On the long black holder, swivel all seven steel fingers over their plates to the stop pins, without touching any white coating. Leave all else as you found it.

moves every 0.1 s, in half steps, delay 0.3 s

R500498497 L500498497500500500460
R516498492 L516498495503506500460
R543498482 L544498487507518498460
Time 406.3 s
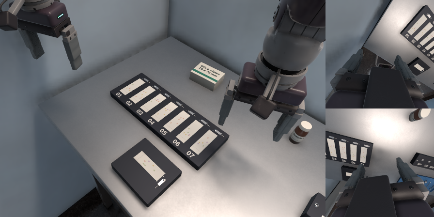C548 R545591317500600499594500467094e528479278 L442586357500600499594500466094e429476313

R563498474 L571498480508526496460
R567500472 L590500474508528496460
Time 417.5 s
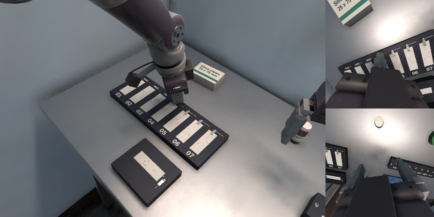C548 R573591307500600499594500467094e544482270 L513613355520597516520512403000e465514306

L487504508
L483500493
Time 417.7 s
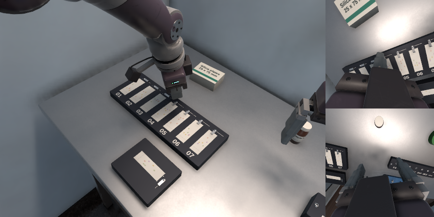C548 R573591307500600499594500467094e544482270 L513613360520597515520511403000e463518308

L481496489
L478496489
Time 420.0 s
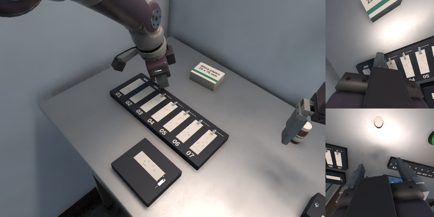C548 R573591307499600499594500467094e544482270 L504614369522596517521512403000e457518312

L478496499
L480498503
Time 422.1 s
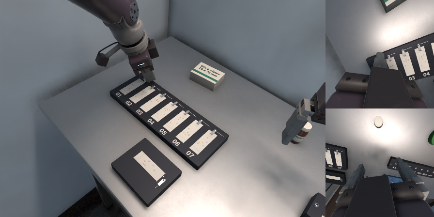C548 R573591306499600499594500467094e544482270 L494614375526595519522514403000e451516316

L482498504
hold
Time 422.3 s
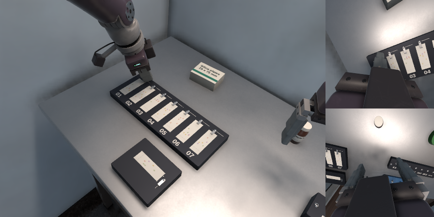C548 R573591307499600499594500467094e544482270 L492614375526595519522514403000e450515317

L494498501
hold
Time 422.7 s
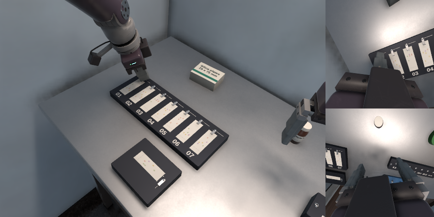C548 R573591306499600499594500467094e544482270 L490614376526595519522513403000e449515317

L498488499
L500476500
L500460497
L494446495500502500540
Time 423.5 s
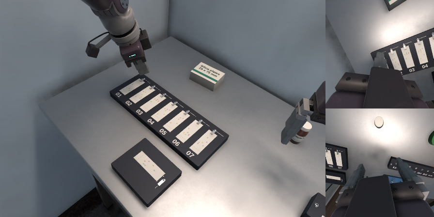C548 R573591307499600499594500467094e544482270 L490604376526595519522514403015e448504316

L448458479499500502525
L462476485
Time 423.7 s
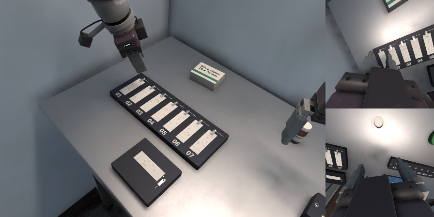C548 R573591306499600499594500467094e544482270 L486597374526594520522514403054e445494315

L479490492
hold
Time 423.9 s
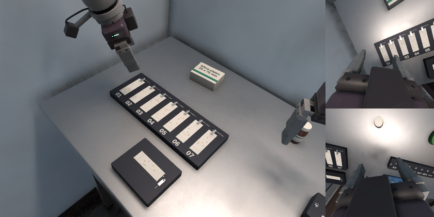C548 R573591306499600499594500467094e544482270 L480591372526595520522514403092e442488313

hold
hold
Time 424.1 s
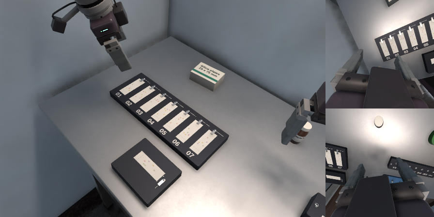C548 R573591306499600499594500467094e544482270 L477589370526595520522514403094e440486313

hold
hold
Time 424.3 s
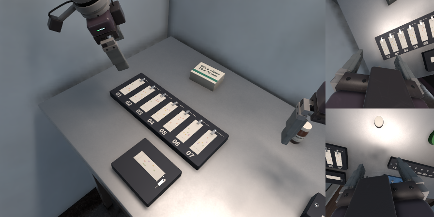C548 R573591307499600499594500467094e544482270 L477589370526595519522514403094e441486313

L498496496
L496496495
hold
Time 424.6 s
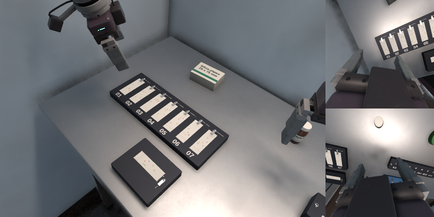C548 R573591307500600499594500467094e544482270 L477589370526595519522514403094e441486313

hold
hold
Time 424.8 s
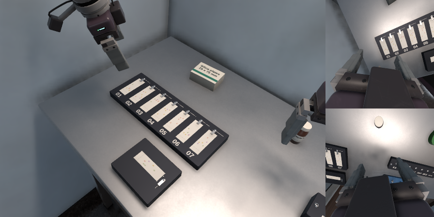C548 R573591307500600499594500467094e544482270 L477588370526595519522514403094e440485313

hold
hold
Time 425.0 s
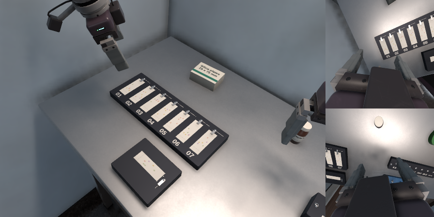C548 R573591307499600499594500467094e544482270 L477588370526595519522514403094e440485313

hold
hold
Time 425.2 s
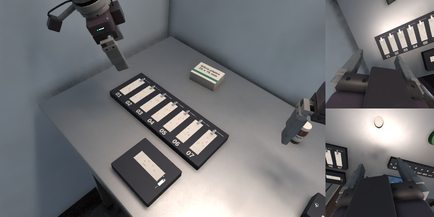C548 R573591307499600499594500467094e544482270 L477588370526595519522514403094e440485313

hold
hold
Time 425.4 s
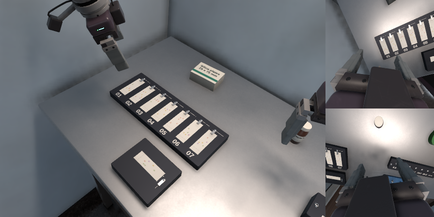C548 R573591307499600499594500467094e544482270 L477588370526595519522514403094e440485313

hold
hold
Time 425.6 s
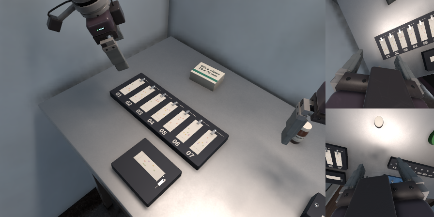C548 R573591307499600499594500467094e544482270 L477588370526595519522514403094e440485313

done
